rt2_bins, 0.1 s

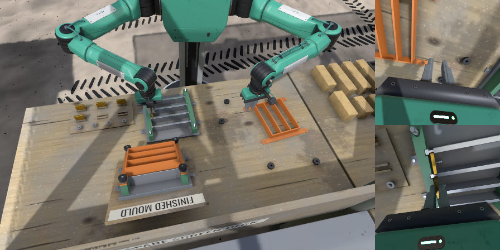R 550 -208 80, -1 0 -100, -19 98 0, 7. L 556 243 115, 0 0 -100, 29 -96 0, 19. Base. Camera 1189 -58 953, -54 2 -84, 1 100 1

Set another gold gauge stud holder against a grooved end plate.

0 128 128 124 129 127 128 254 128 128 128 128 128 128 212 128 128 128
